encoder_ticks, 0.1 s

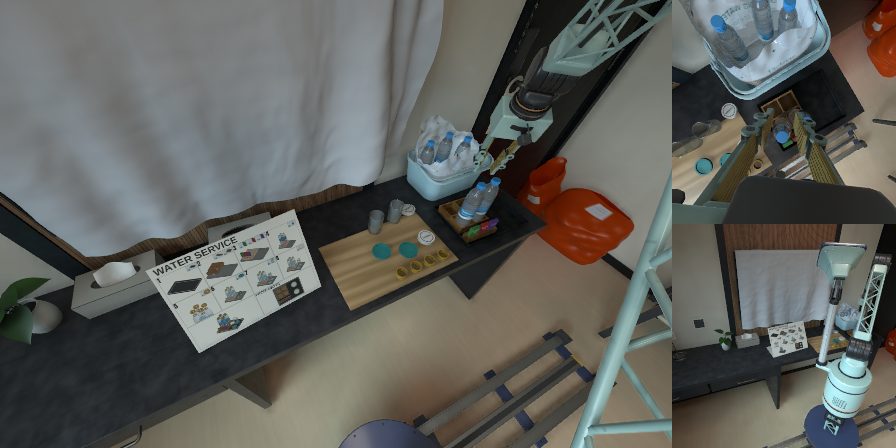R joints -7 40 94 3 30 -7, 935 126 270, 27 6 -96, 22 -98 0, 43. Torso joints 124. Base. Camera 48 245 820, 58 30 -76, 46 -89 0
1963,2504,3119,2078,2388,1963,43,124,0,0,2048

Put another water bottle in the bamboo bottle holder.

1956,2542,3038,2071,2409,1983,43,124,0,0,2048
